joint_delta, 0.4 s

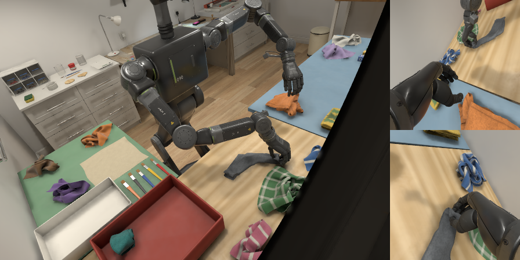R joints 51 2 -67 68 32 -66 29, 501 83 818, -13 -9 -99, 85 51 -16, 12, tips 16 37 121, 20 63 124, 4 66 124, -12 65 122, -28 67 109. L joints 0 98 -22 114 112 -29 -34, 376 375 967, 6 -5 -100, -76 64 -7, 40, tips 15 -19 124, 21 -74 126, 4 -74 125, -13 -75 122, -27 -76 109. Torso joints 358. Base. Camera 843 -561 1619, -63 44 -64, 68 72 -17

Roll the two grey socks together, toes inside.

R439565495623373583578491t500504499i500496499m500496499r500495500l500496500 L500500500499501500499501t500500500m500500500l500500500 B500500500
